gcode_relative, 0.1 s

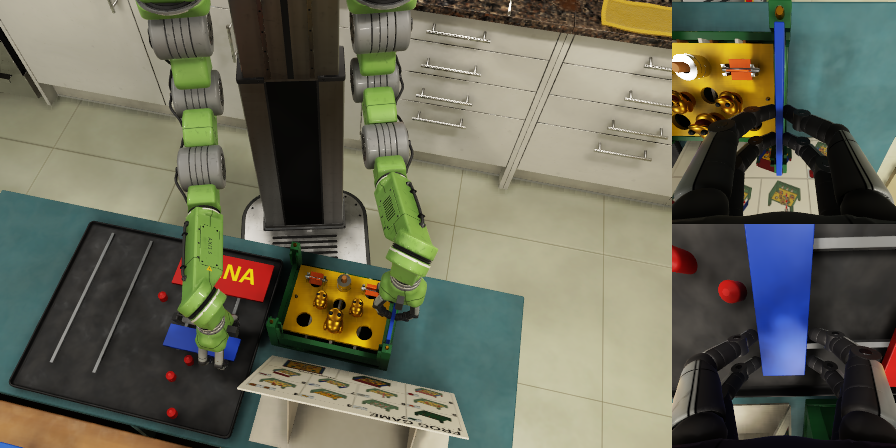R 567 -171 22, 0 -1 -100, -97 26 0, 56, tips 18 -36 146, 18 36 147, -18 36 146, -18 -36 146. L 540 225 141, 0 -2 -100, 28 96 -2, 1, tips 18 3 144, 18 -14 145, -18 -14 145, -18 4 145. Base. Camera 1045 76 1363, -51 2 -86, 4 100 0

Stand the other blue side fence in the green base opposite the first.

T1 G91 G1 X0.4 Y-0.1 Z-0.4 A0.0 B0.0 C0.0 S34.9
T2 G91 G1 X-0.3 Y0.2 Z-11.3 A0.0 B0.0 C0.0 S0.0
T2 M100 (thumb) 0.0 3.9 1.6
T2 M100 (index) 0.0 -6.6 2.6
T2 M100 (middle) 0.0 -6.6 2.6
T2 M100 (ring) 0.0 6.0 2.5
